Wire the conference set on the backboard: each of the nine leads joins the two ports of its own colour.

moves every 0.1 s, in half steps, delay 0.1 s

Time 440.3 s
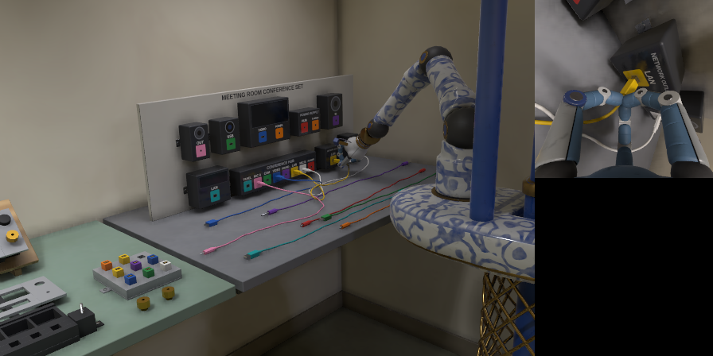C514 R566609746457562566549455574001t500491633i505503630m492506634e626514657

R491498509
R487500511
R485500515
R484500517502500501500
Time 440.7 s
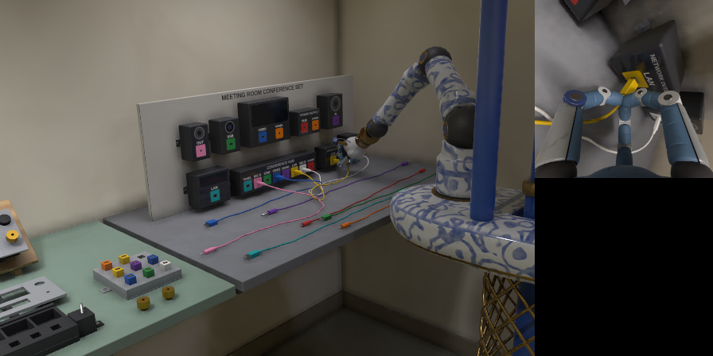C514 R565609746458562566549455575001t500491633i505503630m492506634e625515658

R486500513
R486500513
hold
hold
R495500504t500513491i488493490m517489485
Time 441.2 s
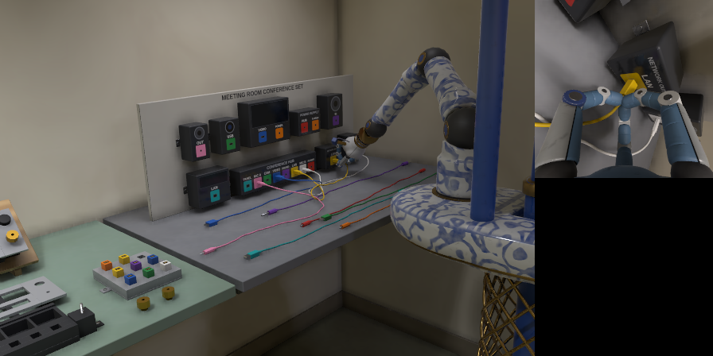C514 R565609747458562566549455574001t500490633i504502630m492506633e624515658

R502498496t500505495i497498496m508494492
R502500496t500496499i507504502m497501498
Rt500492500i511506503m493503499
R501498498t500491501i510506503m491503500
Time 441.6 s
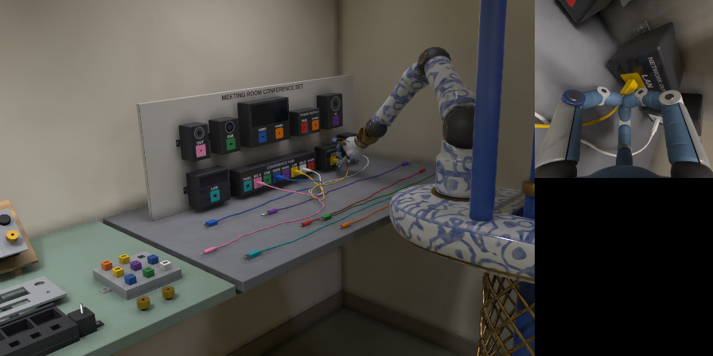C514 R565609747457562566549454574007t500487632i509505631m491506632e625515658

R502496496t500495501
R508488493500502500500m497501500
R515476485498506499500
R527462476498510499500m501500500
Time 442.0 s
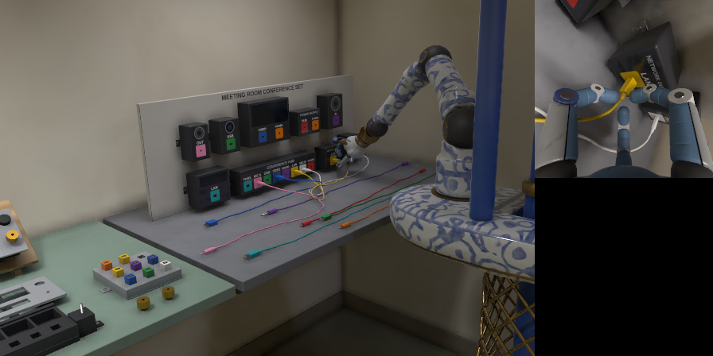C514 R567607745459562567550455574020t500482633i515508633m484509632e625512656

R537454470496516500500
R556456467494524499500
R572462463493532501500
R579474467493536501500
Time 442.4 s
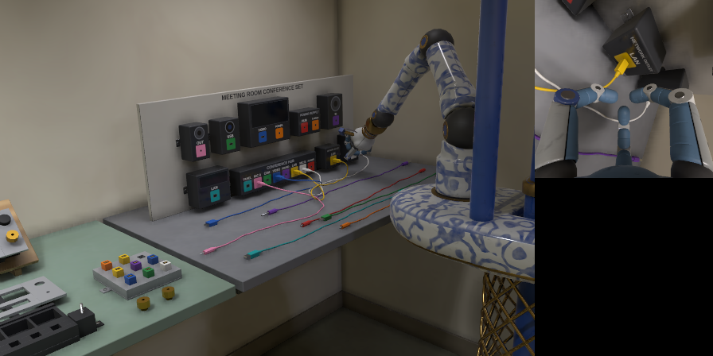C514 R578598738469564570562457566019t500482633i515509633m485509632e623498647

R583484472492538502500
R581494475490538502500
R580500477490538502500
R581504480490538502500
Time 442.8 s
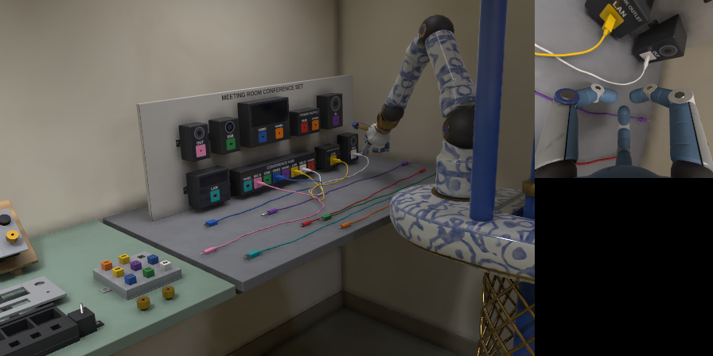C514 R595596733487568572578462550019t500482633i515509633m485509632e619491640

R582504482493538501500
R579506483493538501500
R579506483493538501500
R582508482490538502500
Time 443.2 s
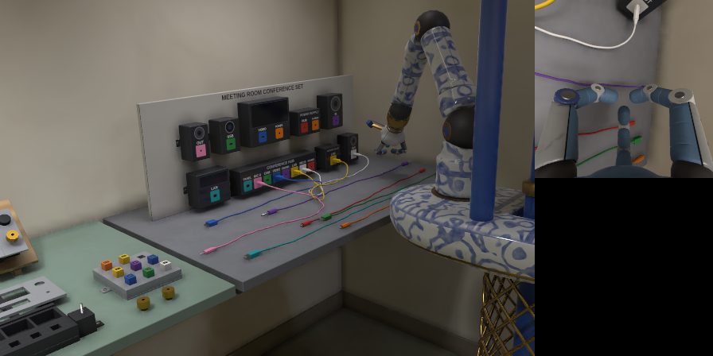C514 R612598729505572570589466529019t500482633i515509633m485509632e615489637

R582510482490538502500
R581510484490536502500
R581510484493536501500
R578512485493538501500
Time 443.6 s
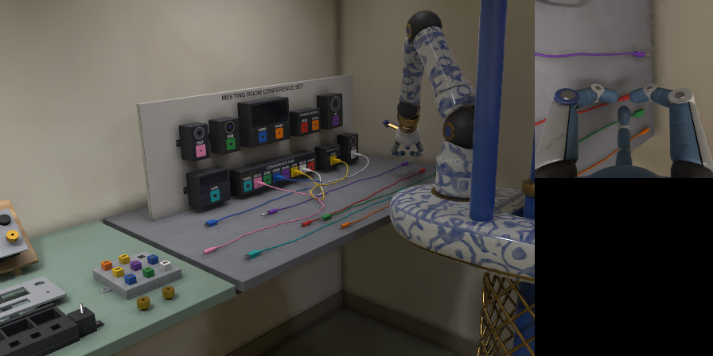C514 R629600725520576562595469508019t500482633i515509633m485509632e608489636

R578514485493538501500
R574518489492538502500
R573522491492536502500
R561528496493532501500
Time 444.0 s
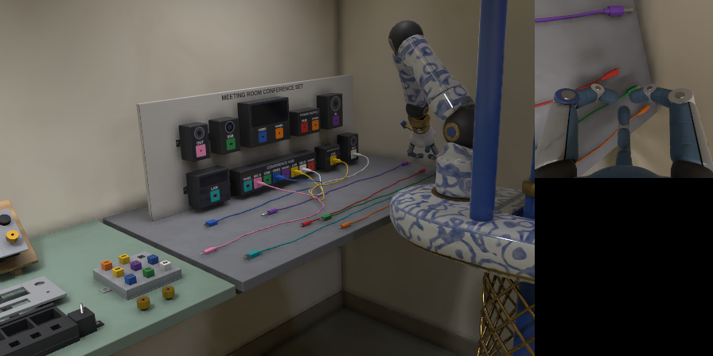C514 R645603722533580550595472484019t500482633i515509633m485509632e594498640

R550534499496528500500
R531536505497520501500
R517534507497512501500
R507522504498506499500
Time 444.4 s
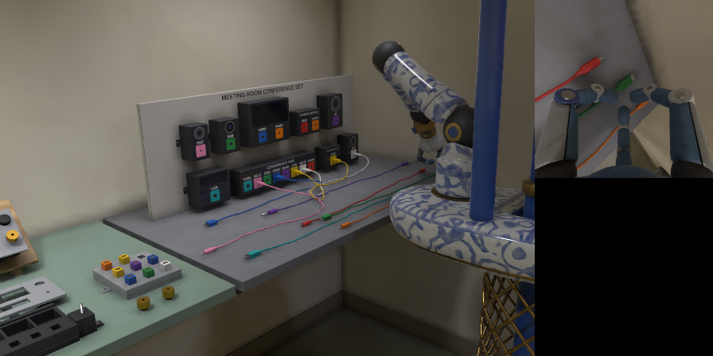C514 R652610723539582542591472471019t500482633i515509633m485509632e587511646

hold
hold
hold
hold
R501502503500502500500
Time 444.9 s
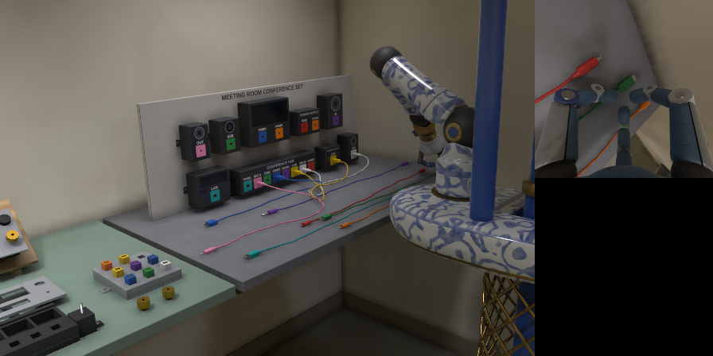C514 R653611723540582542591471470019t500482633i515509633m485509632e586512646

R503506506500504500500
R505508507500506500500
R506508506
R504506505500504500500
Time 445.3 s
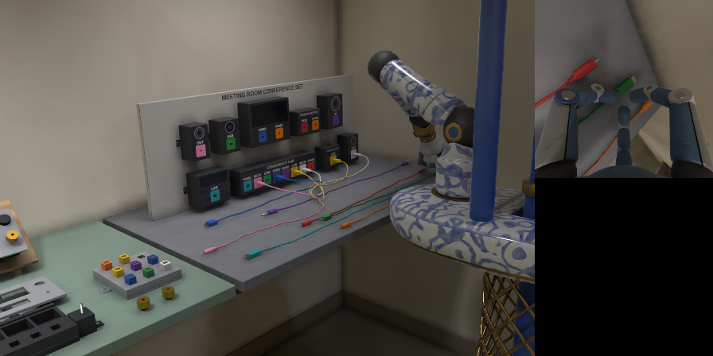C514 R654613724541582540590471467019t500482633i515509633m485509632e585516648

R503508506500504500500
R503508506500504500500
R504508505
R504508505500502500500
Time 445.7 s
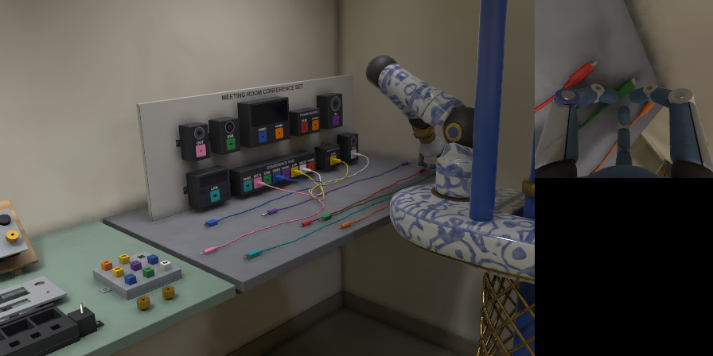C514 R655615725542582539589471464019t500482633i515509633m485509632e584519649

R503510504
R503510504500502500500
R504510502
R504510502
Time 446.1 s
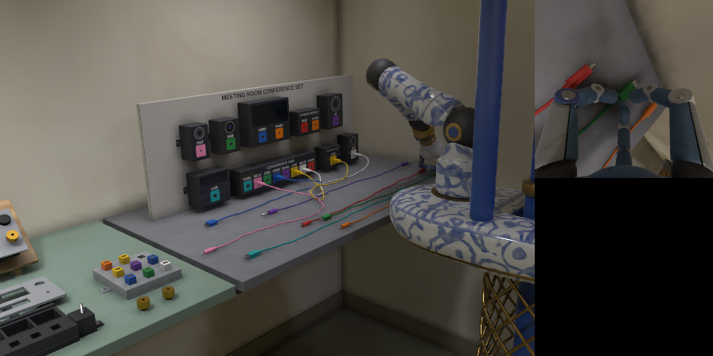C514 R655617726543582538588471463019t500482633i515509633m485509632e584521650

R502510501
R502510501
R500510500
R500510500
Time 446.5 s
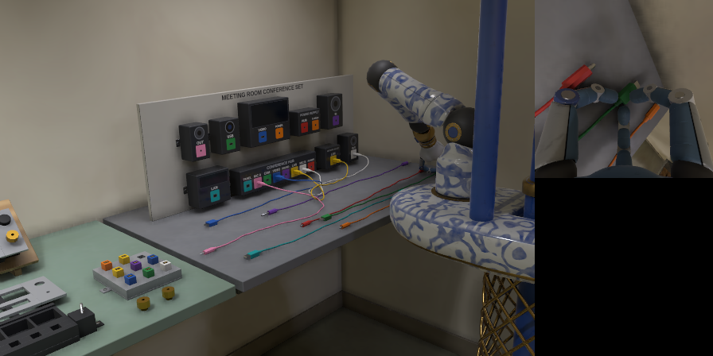C514 R656619726543582539588471463019t500483632i515509633m485509632e585522651

R500512500
R500500500
hold
hold
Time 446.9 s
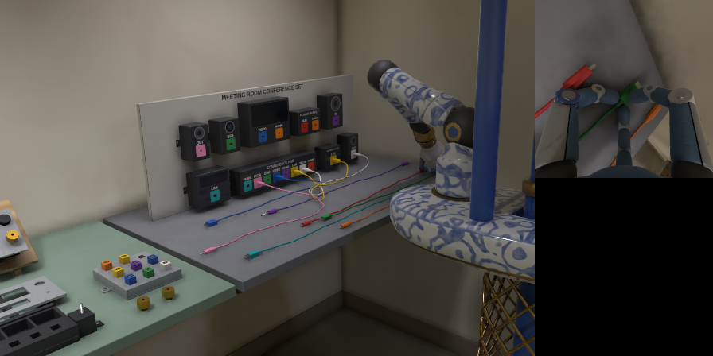C514 R656619726542582538589472463019t500483632i515509633m485509632e585522651

Rt500499501
R500500500
hold
R501500498500500500500t500504500i496498500m504498500
R499502497t500505500m504497500
R501504498t500505500i495498500
R500506500t500505500i495497500m504497500
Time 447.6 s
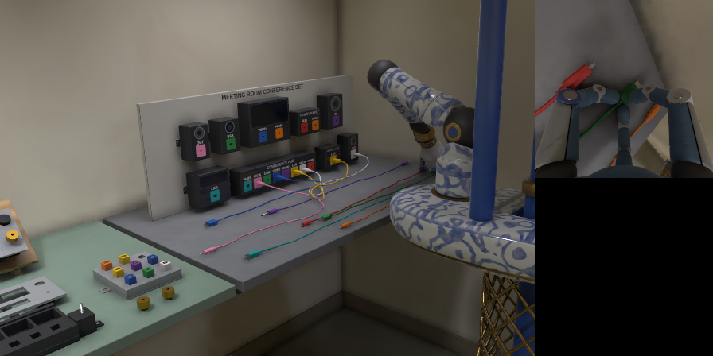C514 R655619726542582539589472463012t500486633i513507633m488507633e585522651

Rt500501499i498499498m502498498
Rt500503497i495497496m505497496
hold
hold
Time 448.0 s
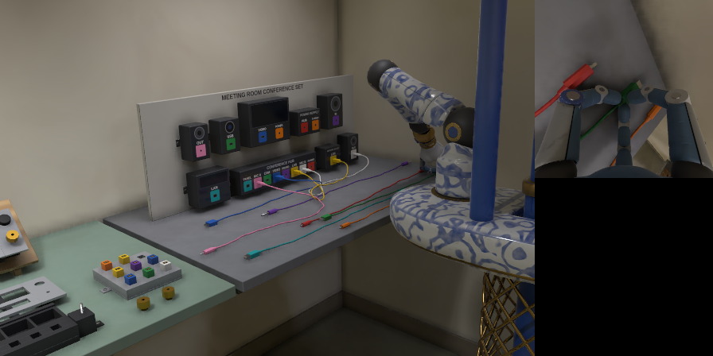C514 R655619726542582539589472463010t500487632i511507631m489507632e585522651

Ri497498499
Ri499499501m503498498
R502502501
R501496498
R499488497
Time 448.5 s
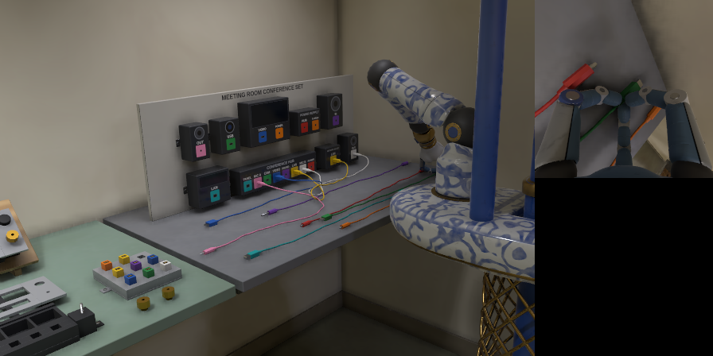C514 R655619726542582538589472463007t500488631i510505630m490506631e585522651

R496480495i497499499m503498498
R492476494t500503499i496498498m504497498
R491474491i496498498m504497498
R491474491t500504499i496498498m505497497
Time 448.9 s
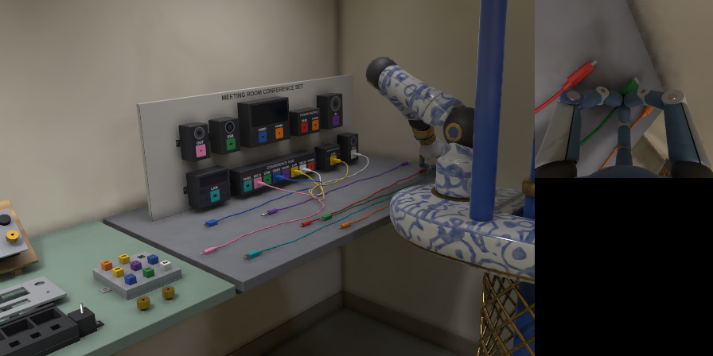C514 R654614724542582538589472463003t500489631i507504630m492506631e583519648

R492478494t500504498i496498498m506496496
R494486494t500505497m507495495
R496492498t500506497i495497498m508494495
Rt500506496i495497497m508494494
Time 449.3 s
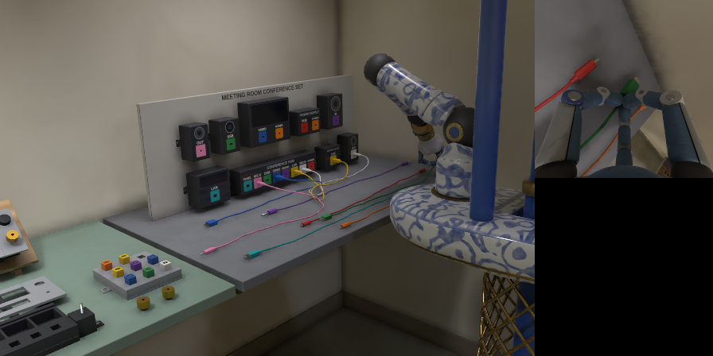C514 R653611723542582538589472463002t500490632i506503629m492506632e582517646

Rt500507496i494496496m509493493
Rt500508495i493496495m510493492
R499492497t500509494i492496494m511492491
R492472494501496498500
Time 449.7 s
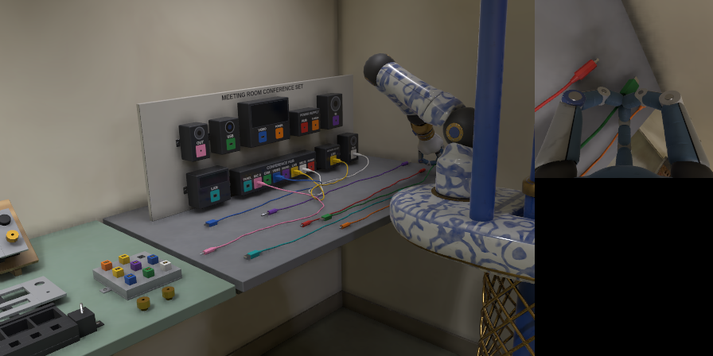C514 R653611723542582538589471463001t500490632i505503630m492506632e581517646

R478450486501492498500
R452436475503484499500t500509494i492495494m512492490
R429436467504478497500t500510493i491495493m513491489
R411452462504474497500t500511492i489494491m515490487
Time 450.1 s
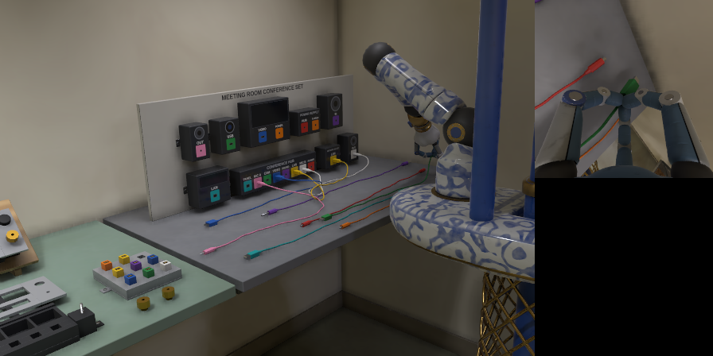C514 R644599719539581544592471472001t500490632i505503630m492506632e579505636

R401470461504472497500t500512492i488493491
R396482461504470497500t500512491i488493490m516489486
R396488461504470497500t500513490i487492489m517489485
R395496463504470497500t500513490
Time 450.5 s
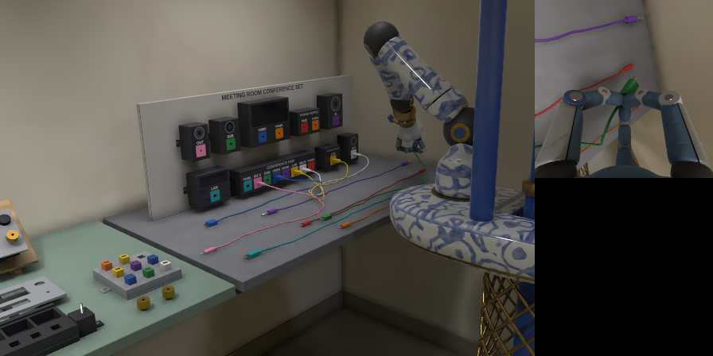C514 R622594711530578554595470491001t500491633i505503630m492506633e578493621

R395498463504470497500t500512492i489493491m515490487
R396498461505470498500t500511492i490494492m514490488
R395500460504470500500
R396500461504470500500t500511492
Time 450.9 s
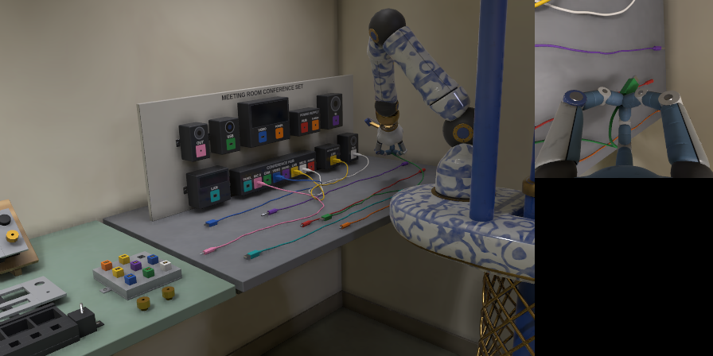C514 R600594703519576562594468511001t500491633i505503630m492506633e580486611

R395500460503470499500t500510493i490494493m513491489
R395500458504470500500
R396502456504470500500
R399500455504470502500i490494492
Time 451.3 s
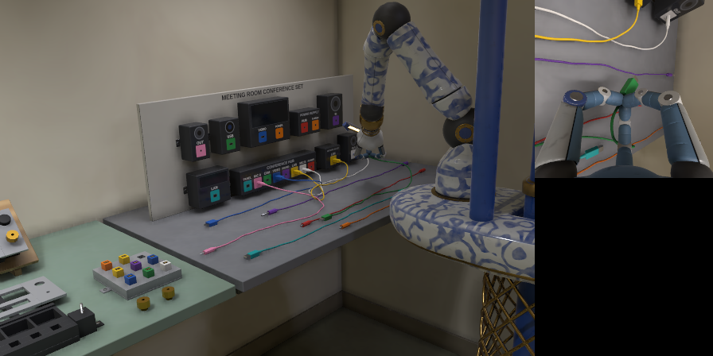C514 R578594695505574567589467530001t500491633i505503631m492506634e580483604

R397500455504470502500
R397500455504470502500
R397502455504470500500
R397502455506470501500
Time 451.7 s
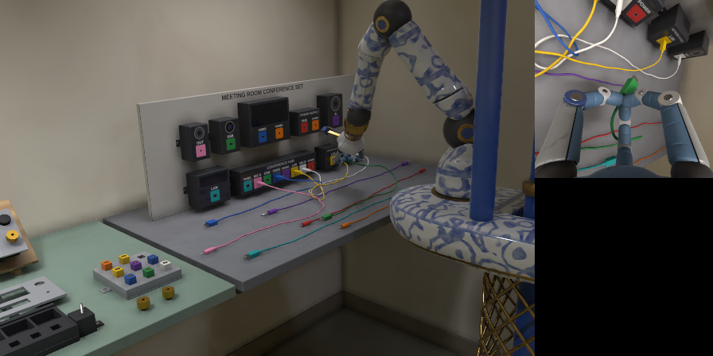C514 R557594685490572569581466547001t500491633i505503631m492506634e579483599

R397504455505470503500
R398506457504470502500
R397512463504468502500t500512491i489493490m515490486
R394518469505468503500m515490487
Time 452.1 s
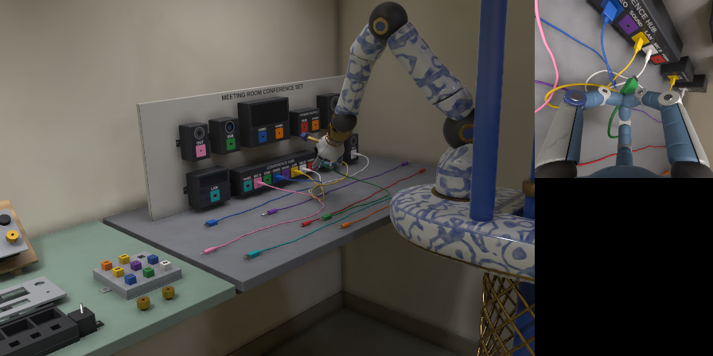C514 R535596677475569568570464562001t500491633i505503631m492506634e575485597

R396524479504470505500
R399534494503470504500t500513490i487492489m516489485
R407542509503472504500t500514489i486492487m518488483
R425544526503478504500
